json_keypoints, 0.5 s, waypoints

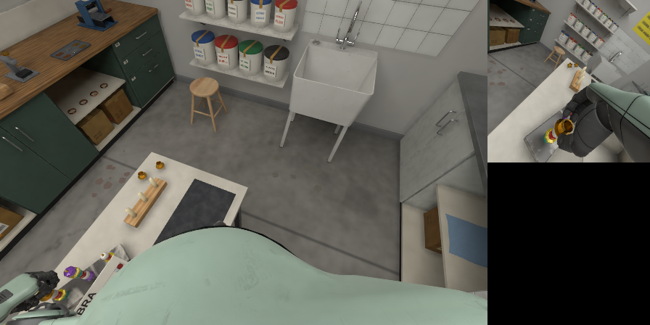R 349 576 144, 0 0 -100, 73 -69 0, 36, tips 19 28 148, 31 83 150, 8 83 150, -13 49 71. Base. Camera 98 -23 953, 53 -18 -83, -32 -95 0
{"arm": {"points": [349.4, 575.9, 263.9, 329.2, 595.4, 143.9, 369.8, 556.9, 143.9], "thumb": [19.2, 27.5, 148.4], "index": [31.0, 82.6, 150.1], "middle": [8.1, 82.6, 149.7], "ring": [-13.5, 49.3, 71.0]}, "base": [0.0, 0.0, 0.000]}

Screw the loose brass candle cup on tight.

{"arm": {"points": [349.1, 576.6, 263.6, 326.3, 593.4, 143.7, 371.8, 560.3, 143.6], "thumb": [19.1, 27.9, 148.9], "index": [31.1, 83.7, 150.1], "middle": [8.1, 83.6, 149.7], "ring": [-13.5, 48.6, 79.1]}, "base": [-0.1, 0.0, 0.000]}
